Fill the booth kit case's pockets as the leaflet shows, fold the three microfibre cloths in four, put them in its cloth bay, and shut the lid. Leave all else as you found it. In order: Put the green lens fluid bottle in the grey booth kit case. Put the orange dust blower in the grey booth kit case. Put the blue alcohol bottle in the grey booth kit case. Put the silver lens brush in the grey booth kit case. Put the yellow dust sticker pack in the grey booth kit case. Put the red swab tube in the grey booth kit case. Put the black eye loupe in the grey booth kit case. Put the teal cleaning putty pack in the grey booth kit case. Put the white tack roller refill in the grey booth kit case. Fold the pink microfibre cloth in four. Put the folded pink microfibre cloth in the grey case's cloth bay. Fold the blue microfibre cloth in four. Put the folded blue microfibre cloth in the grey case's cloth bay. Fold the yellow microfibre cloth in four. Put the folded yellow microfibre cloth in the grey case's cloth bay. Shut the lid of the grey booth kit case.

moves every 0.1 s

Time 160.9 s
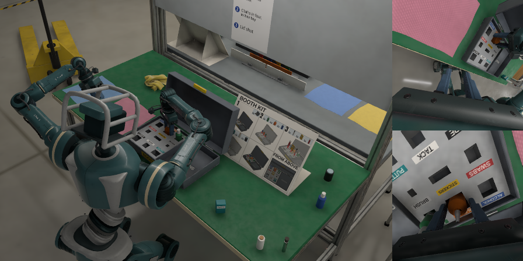C541 R470814617500600500453500589053e508757553 L389777625541588478578453459030e313751587

R500490500
R500481500
R501473500
R502467498
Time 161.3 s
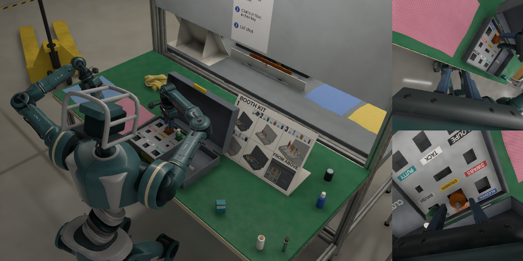C541 R470805617500600500454500589053e507754552 L389777625541588478578453459030e313751587

R504467494
R508471487
R513477481
R518483475500500499500
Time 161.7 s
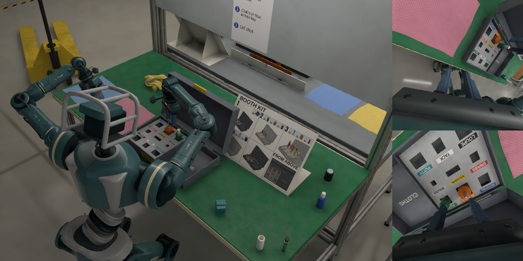C541 R474794611500600500454500589053e512748548 L389777624542588478578453459030e313751587

R522487471
R526491468500501499500
R530494466500502498500
R534497464501503497500e531495465
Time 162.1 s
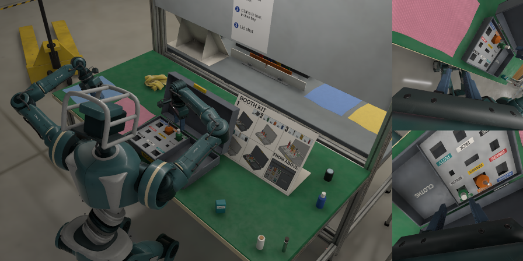C541 R485791597502600501455500589053e524745537 L389778625542588478578453459030e313751587

R536499463501503497500e530496462
R537499462500503497500
R537499462500503497500
R537499463501503497500
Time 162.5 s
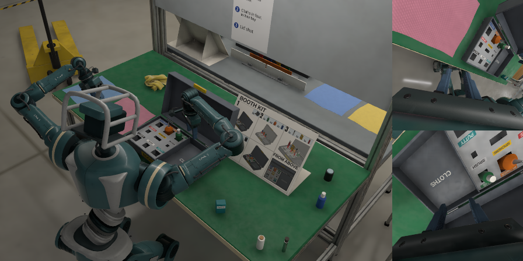C541 R501790582506600503459500591053e537745520 L389778625542588478578453459030e313751587

R537498463501503497500
R536498462500503496500
R536499462500503496500e514505455
R537499463501503497500e512507452
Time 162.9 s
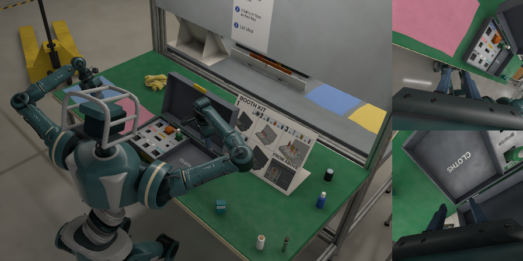C541 R516790566511599504463500593053e545748502 L389778625542588478578453459030e313751587

R537499463501502497500
R537499462500502497500
R536498462500503496500
R536498462501503496500
